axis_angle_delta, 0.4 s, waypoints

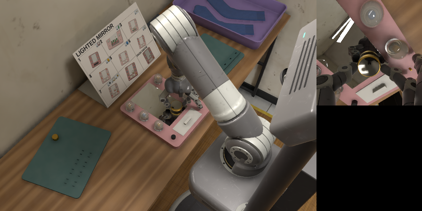R 455 -172 60, -2 3 -100, -65 -76 -1, 50, tips 0 -38 176, 30 101 174, 0 35 178, -30 100 174. Base. Camera -56 546 1270, 38 -44 -81, -76 -65 0

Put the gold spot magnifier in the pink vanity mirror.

position: -0.1 0.0 -0.8; rotation: -0.44 -0.89 -0.13 0.3; gripper: 3.5; thumb: 0.0 0.6 -0.1; index: 0.0 0.0 0.0; middle: 0.0 -0.8 -0.1; ring: 0.0 0.0 0.0
base: 0.0 0.0 0.0
